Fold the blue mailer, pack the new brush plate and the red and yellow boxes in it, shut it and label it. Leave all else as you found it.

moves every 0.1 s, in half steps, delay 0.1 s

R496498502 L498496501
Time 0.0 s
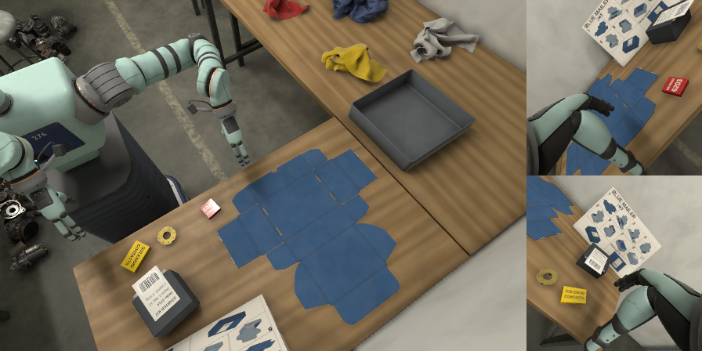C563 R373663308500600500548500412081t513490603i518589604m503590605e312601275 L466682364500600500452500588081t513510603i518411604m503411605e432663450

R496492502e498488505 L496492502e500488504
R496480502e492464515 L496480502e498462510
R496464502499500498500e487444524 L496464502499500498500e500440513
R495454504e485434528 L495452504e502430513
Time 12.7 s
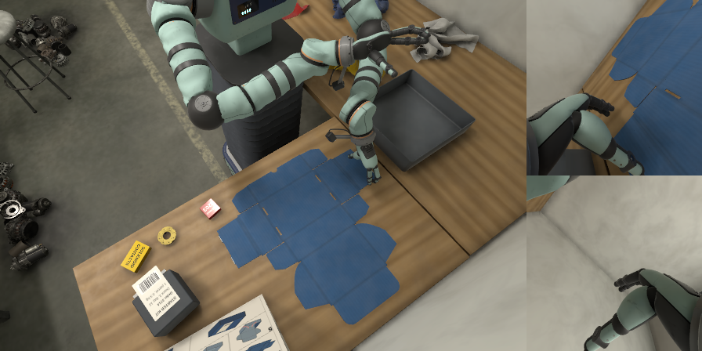C563 R564618371557493418573460555081t513490603i518589604m503590605e455636363 L558700355500599512447490584081t513510603i518411604m503411605e568651441

R432584380584568485500e489548519
R405620324588580502500e465554515
R376650291588576521500
R353662300587562527500
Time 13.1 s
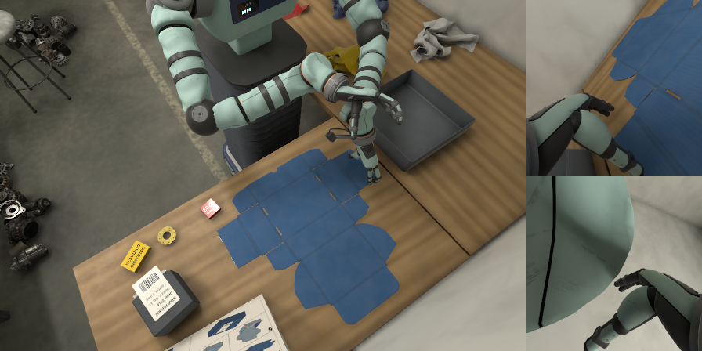C563 R542646335508550414583449478081t513490603i518589604m503590605e447647366 L558700355500599512447490584081t513510603i518411604m503411605e568651441

R339654336584550521500e426536507
R336636380579544510500e430532512
R344616418572538501500e436526511
R359596444564532493500e443518510
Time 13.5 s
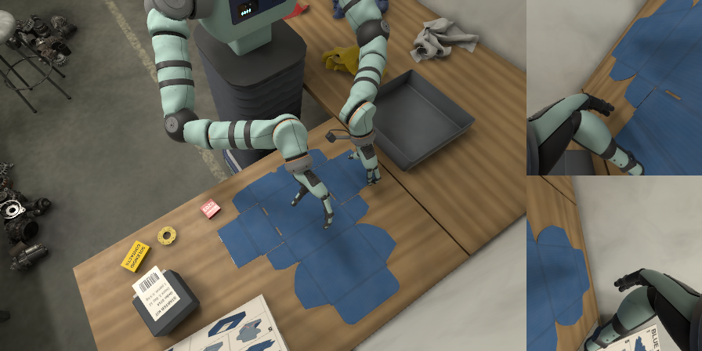C563 R506679308480590460571485431081t513490603i518589604m503590605e430654368 L558700355500599512447490584081t513510603i518411604m503411605e568651441

R378576464553528490500e450514511
R398556479541522489500e459510511
R418542487532518489500e469506509
R438526492524516490500e477504507
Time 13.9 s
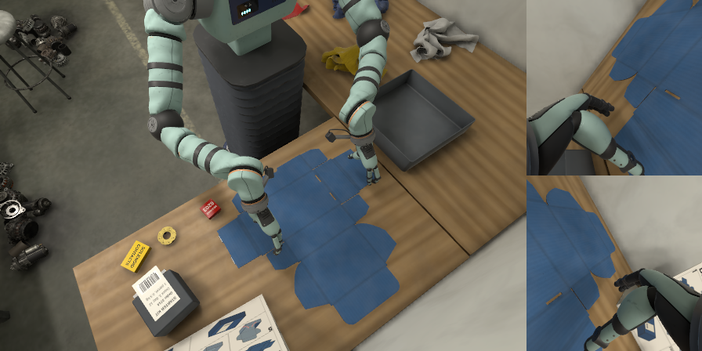C563 R483694303485599497557506418081t513490603i518589604m503590605e420656371 L558700355500599512447490584081t513510603i518411604m503411605e568651441

R459514498516510492500
R479506502507504496500
R494500501502502499500
hold
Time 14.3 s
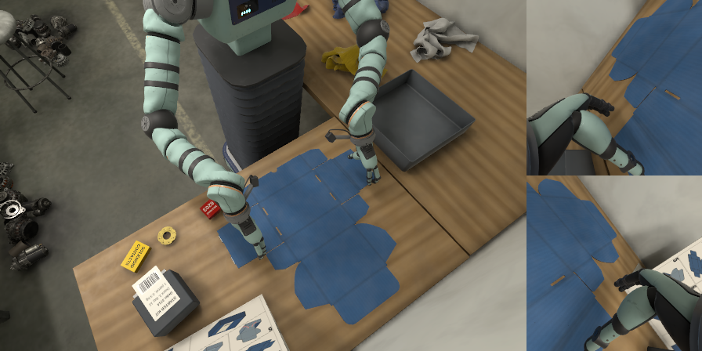C563 R477697302489599505553510416081t513490603i518589604m503590605e417657371 L558700355500599512447490584081t513510603i518411604m503411605e568651441

hold
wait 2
R500494504
R501492506
R501492506
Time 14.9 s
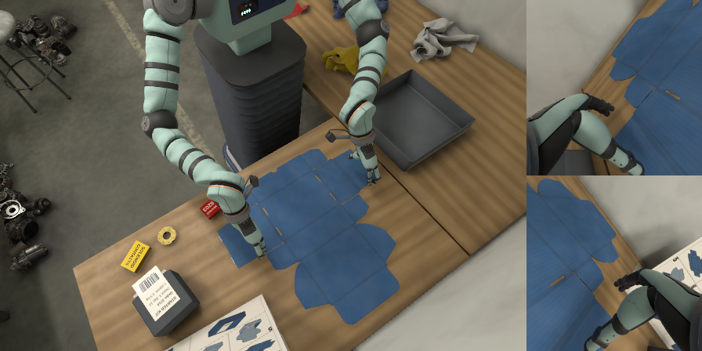C563 R477696303489599505553510416081t513490603i518589604m503590605e417657371 L558700355500599512447490584081t513510603i518411604m503411605e568651441

hold
hold
L496500495502500499500
L492504488
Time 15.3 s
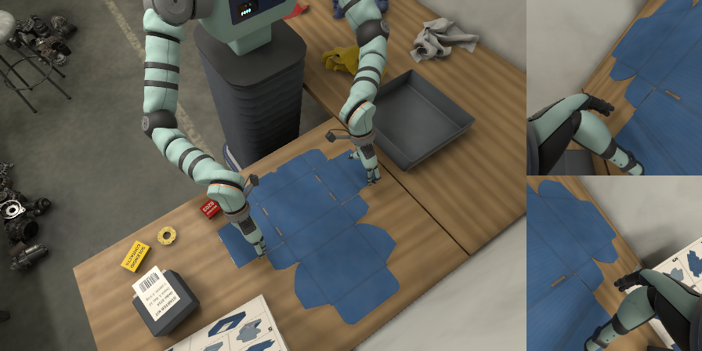C563 R477696303489599505553510416081t513490603i518589604m503590605e417657371 L558700354500599513447489584081t513510603i518411604m503411605e567651440

hold
L498498501
hold
hold
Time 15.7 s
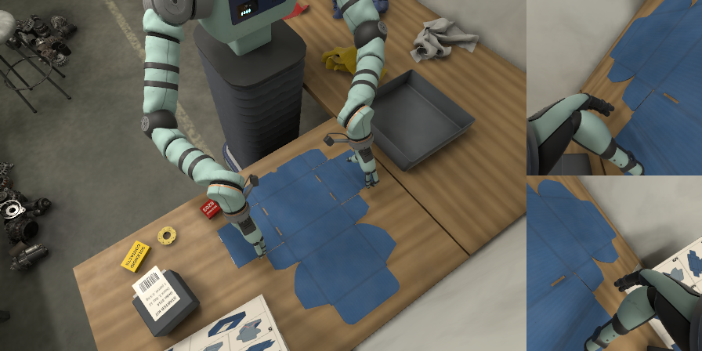C563 R477696303489599505553510416081t513490603i518589604m503590605e417657371 L557701353500599513447489584081t513510603i518411604m503411605e566651439

hold
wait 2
L502496504
hold
hold
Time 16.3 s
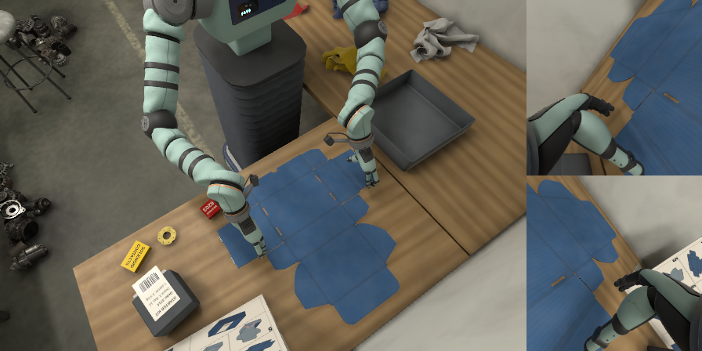C563 R477696303489599505553510416081t513490603i518589604m503590605e417657371 L557701353500599513447489584081t513510603i518411604m503411605e566651439

hold
R498524501 L496518502
R495554498 L495538498
R496560500 L495540498
R496554502 L496536502
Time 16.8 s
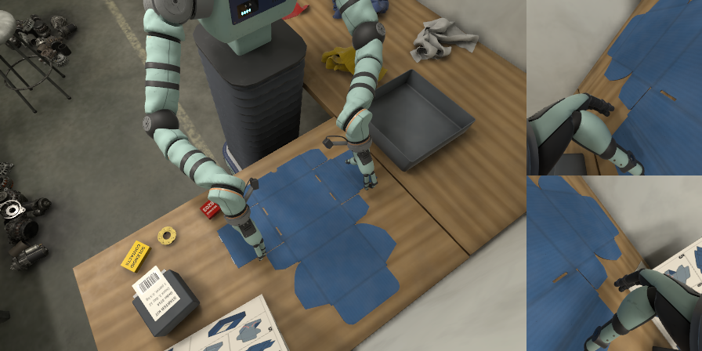C563 R476704302489599505553511416081t513490603i518589604m503590605e418659373 L556707353500599513447489584081t513510603i518411604m503411605e563652439

R499540503498500501500 L497528504
R502526508 L499518507
R508512530 L500508522
R511502550 L499500538
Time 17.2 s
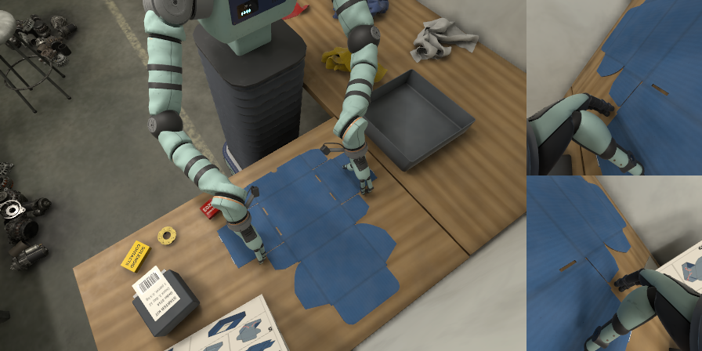C563 R476713303488599505553510416081t513490603i518589604m503590605e418662375 L556713353500599513447489584081t513510603i518411604m503410605e562654440

R513496554 L503498547
R514496551 L510498548e534512537
R514496551 L513498549500502500500
R515496553 L515498553
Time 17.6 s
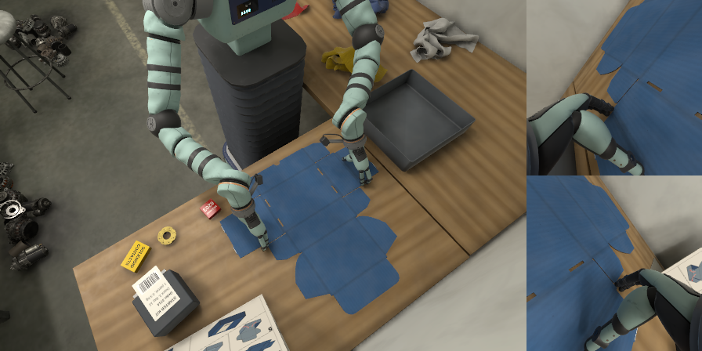C563 R479713314488599504553510416081t513490603i517589604m503590605e415666380 L557713363501599512447490584081t513510603i517410604m504410605e570658449

R517498556i502499500 L516498555
R517498561 L517498558
R516496564 L518498560i501501500
R516498564 L517498561
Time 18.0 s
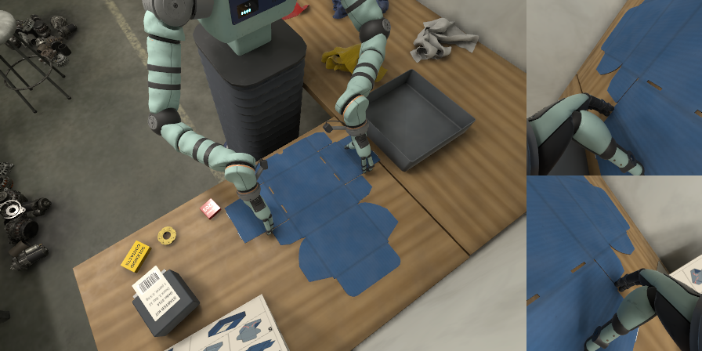C563 R483713327489599504553510416081t513490603i518589604m503590605e413671386 L561713375501599512448490585081t513510603i518410604m503410605e577661461

R516498564 L517498563
R516498564503500501500 L519498562503502501500
R518498565i499500500 L519498562
R518500565 L517500561e527494551
